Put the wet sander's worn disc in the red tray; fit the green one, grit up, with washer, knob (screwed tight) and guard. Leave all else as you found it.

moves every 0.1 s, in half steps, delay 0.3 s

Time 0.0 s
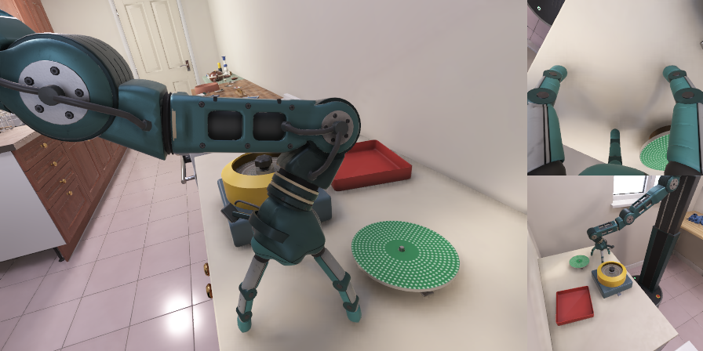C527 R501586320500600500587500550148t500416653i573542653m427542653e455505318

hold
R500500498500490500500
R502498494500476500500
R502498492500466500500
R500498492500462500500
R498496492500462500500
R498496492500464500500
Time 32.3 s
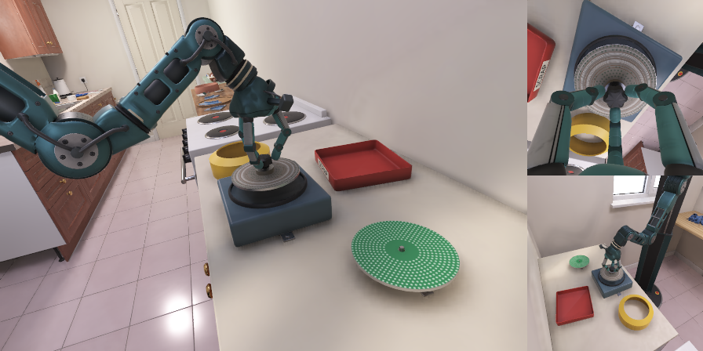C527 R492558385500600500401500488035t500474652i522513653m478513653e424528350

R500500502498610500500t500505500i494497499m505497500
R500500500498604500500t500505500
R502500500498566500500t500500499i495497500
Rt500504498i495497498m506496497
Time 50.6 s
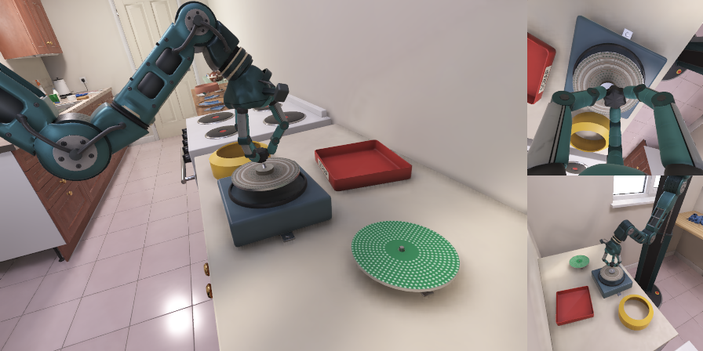C527 R491552378500600500401500489029t500476652i519511652m480511652e424529348

R483526405498538502500i480490490m520490490
R483538411498536502500i480490490m520491490
R484550419498536500500i480490490m520491490
R488562431498538500500i480490490m520491490
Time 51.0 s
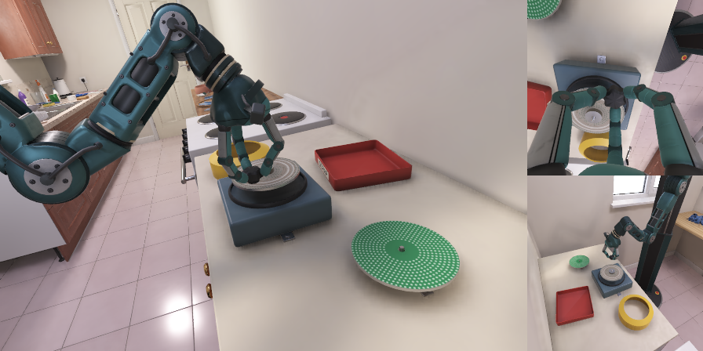C527 R487554359501600501402500518029t500476652i519511652m480511652e419533340

R491570445500538500500i480490490m520491490
R494570464500536500500i480490490m520491490
R495566478498536500500i480490490m520491490
R499558490498538500500i479490490m520491490
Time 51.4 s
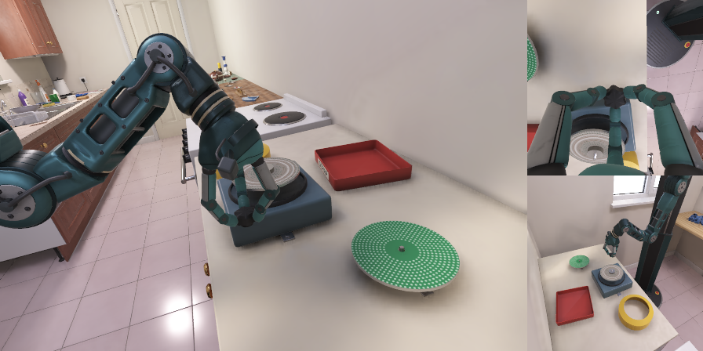C527 R484565341500600500411500545029t500476652i519511652m480511652e411537333

R498548496498536500500i479490490m520491490
R500536500500524500500i479491490m520491490
R500526500500512498500t500511496i484493493m515493493
R500514500t500504499i494497498m505498498
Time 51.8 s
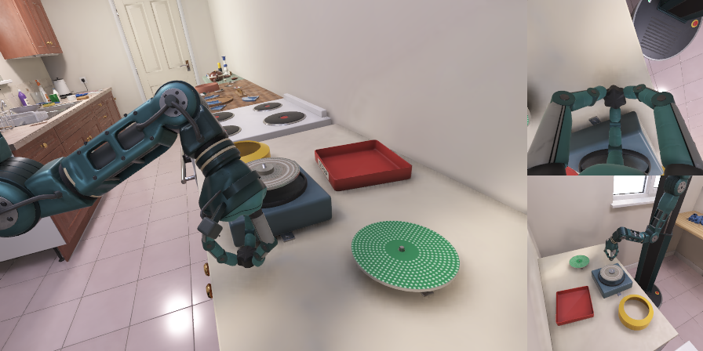C527 R483579335500600500427500568029t500476652i519511652m480511652e408538331

Rt500499500i501500500m499500500
Rt500499500i501501500
Rt500498500i502501500m499501500
Rt500498500i502501500m498501500
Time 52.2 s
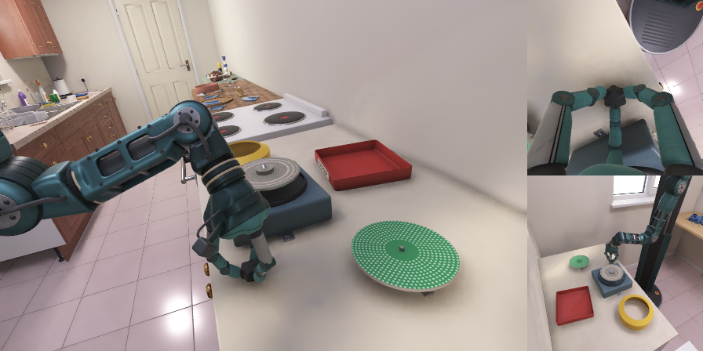C527 R483585335500600500435500576030t500476652i520511653m480512652e408537332

Rt500494500i506504500m495503500
Rt500493500i507504500m493504500
Rt500495500
R500494500
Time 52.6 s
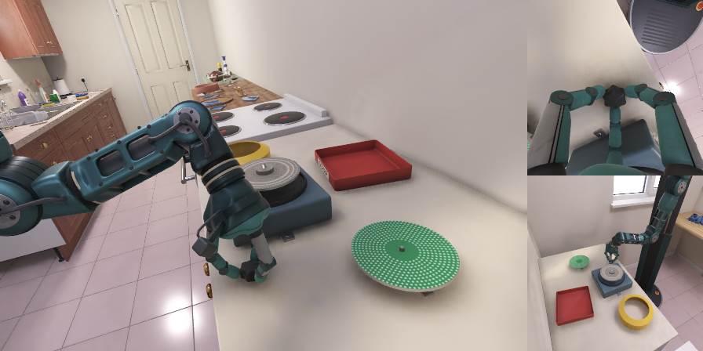C527 R483585335500600500435500576035t500473652i522513653m478513652e408537332

R500478500
R500460502500496500500t500498500i502501499m498501500
R500442504500482502500
R501430510500470502500i501501500
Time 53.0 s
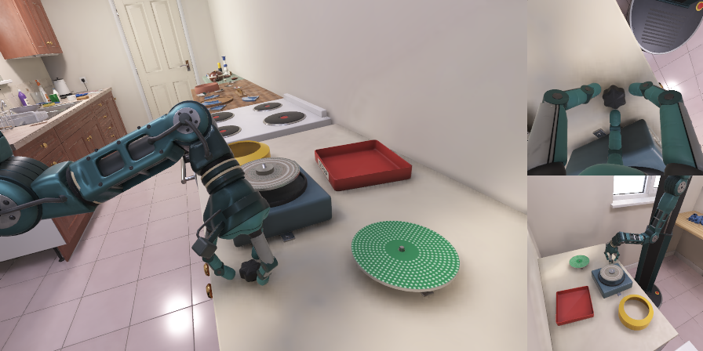C527 R483585335500600500435500576049t500467652i528516653m472516652e408537332

R505426524500464500500
R508428540500462500500
R511436557500462500500
R514448571500464500500
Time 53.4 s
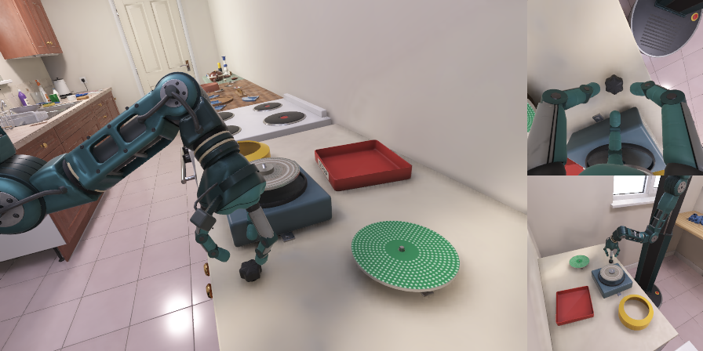C527 R483573336500600500427500568053t500465652i530517652m470517652e409537332

R516460581500464500500
R516472587500462502500
R515484589502462502500
R515490591502464500500
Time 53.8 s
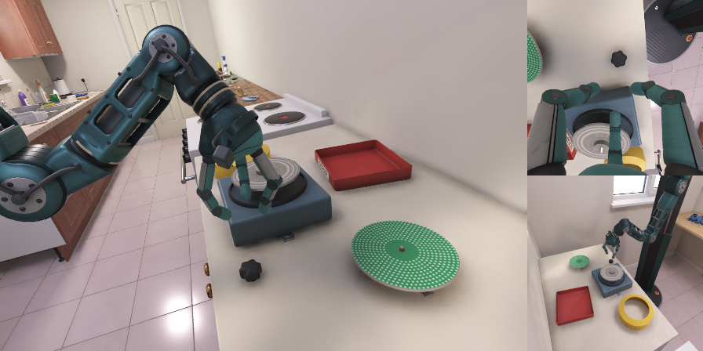C527 R485560348501600500411501545053t500465652i530517653m470517652e415535336

R516496587502464498500
R516502581500462500500
R512508569500462500500
R511514557502464500500
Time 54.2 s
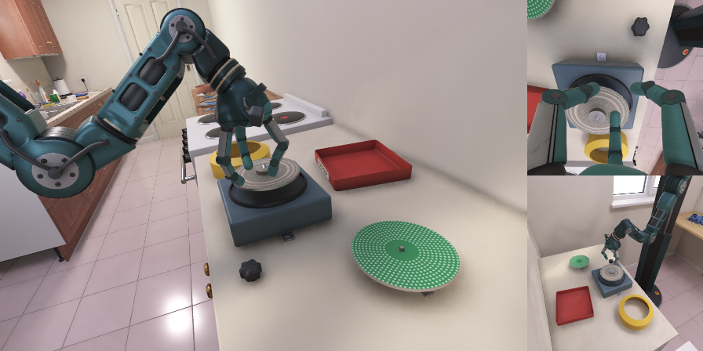C527 R489555367500600500402500518053t500465652i530517653m470517652e421531344

R508522536502464500500
R503528520502466498500t500503500i497498500m502499500
R500530508502480498500t500504500i496497500m504498500
R500526502t500504500
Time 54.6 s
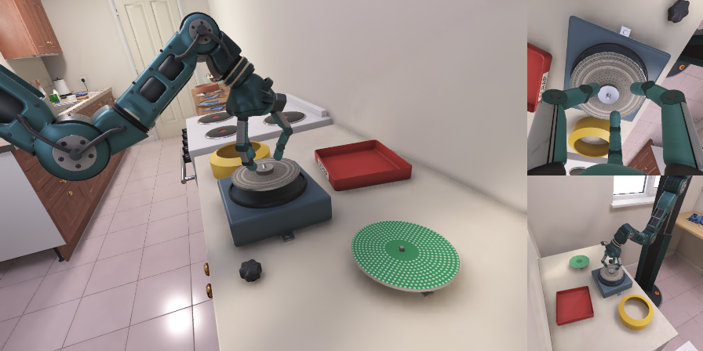C527 R492557382499600499401499490053t500465652i530517653m470517652e424528349

R500516500t500504500i495497500m504498500
Rt500504500i496497500m504498500
Rt500504500i496497500m504498500
Rt500504500i496497500m504498500
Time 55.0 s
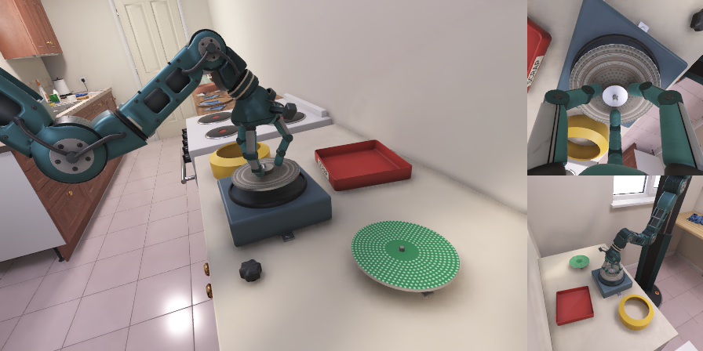C527 R492563385500600500403500474046t500469652i527515653m472516652e423529348

R500498500t500504500i496497500m504498500
Rt500499500i499500500m504498500
R500498500t500501500i498499499m501500500
Rt500505498i493496497m505497498
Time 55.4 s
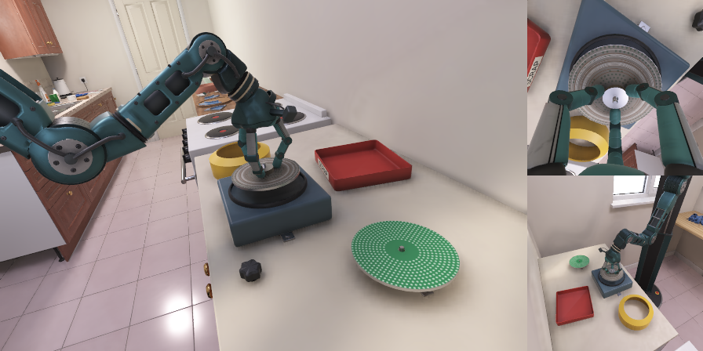C527 R492563385500600500403500474037t500473652i523513653m477513652e423529348

Rt500510497i488493495m510494496
Rt500509497m509495496
R500496500t500508497i490494496
R500486500m509495496
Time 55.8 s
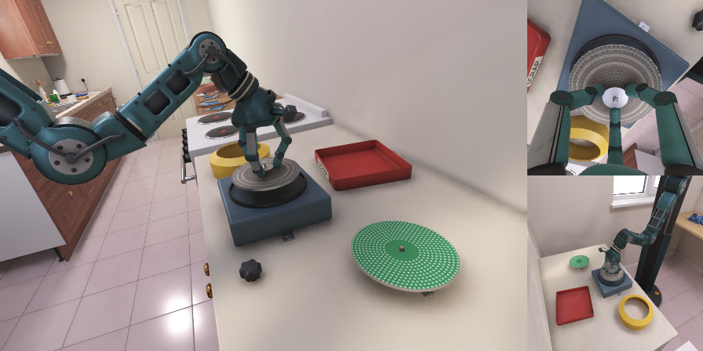C527 R492563385500600500403500474036t500473653i522513653m478513653e423529348

R500476500
R500470500500502500500
R500468498500506500500
R505472490500520500500
